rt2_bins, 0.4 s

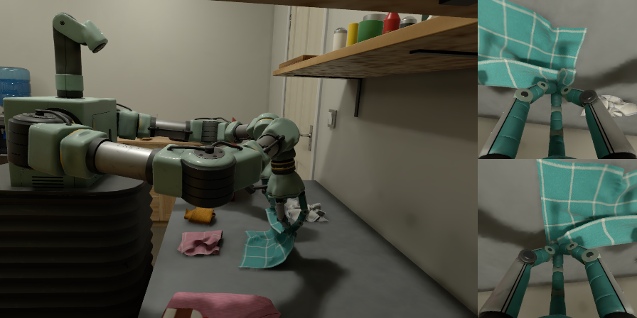R 601 -126 110, 18 1 -98, 61 78 12, 1, tips 0 -5 147, 8 7 147, -8 6 146. L 601 44 110, 16 -3 -99, -60 79 -13, 2, tips 0 7 147, 10 -4 146, -7 -6 147. Base. Camera 386 -898 443, 10 98 -20, 100 -9 4

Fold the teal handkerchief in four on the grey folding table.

0 141 128 118 128 124 128 236 128 128 128 128 128 128 128 128 128 140 128 117 128 125 128 235 128 128 128 128 128 128 128 128 128 128 128 128
